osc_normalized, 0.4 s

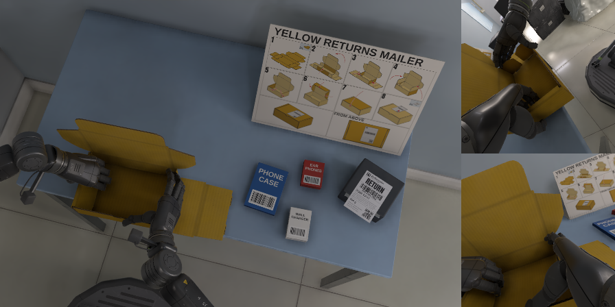R 437 -54 850, 39 73 -56, 90 -44 5, 96, tips 15 -36 106, 21 130 107, 4 130 109, -13 131 104, -30 124 84. L 445 112 803, 9 11 -99, -4 99 11, 36, tips 15 -29 124, 21 -82 125, 4 -78 125, -13 -73 122, -28 -66 110. Base. Camera 189 -330 2082, 31 7 -95, 24 -97 1

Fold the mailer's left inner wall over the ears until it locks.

[0.000, 0.000, 0.000, 0.000, 0.000, 0.000, -1.00, 0.000, 0.000, 0.000, 0.000, 0.000, 0.000, 0.000, 0.000, 0.000, 0.000, 0.000, 0.000, 0.000, 0.000, 0.000, 0.003, 0.004, -0.001, -0.040, -0.003, -0.005, 0.33, 0.003, -0.021, 0.000, 0.000, 0.000, 0.000, 0.000, 0.000, 0.000, 0.000, 0.000, 0.000, 0.000, 0.000, 0.000, 0.000, 0.000, 0.000]
